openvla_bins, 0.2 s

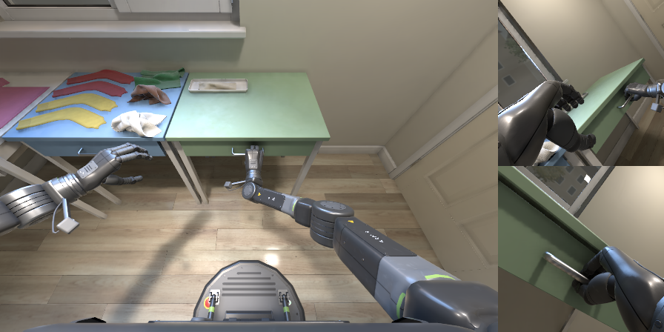R 4 -66 817, 0 -38 93, 1 -93 -38, 0, tips 13 42 123, 21 44 123, 5 44 122, -12 50 119, -27 48 109. L -316 5 519, 43 1 90, -47 85 22, 59, tips 15 -10 125, 21 -84 125, 4 -84 125, -13 -85 121, -27 -87 109. Base. Head 0 48. Camera 1291, 0 -58 -81

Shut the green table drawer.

126 139 127 127 128 127 0 128 128 128 128 128 128 128 128 128 128 128 128 128 128 128 128 127 129 128 128 128 157 128 128 128 128 128 128 128 128 128 128 128 128 128 128 128 128 128 128 128 128
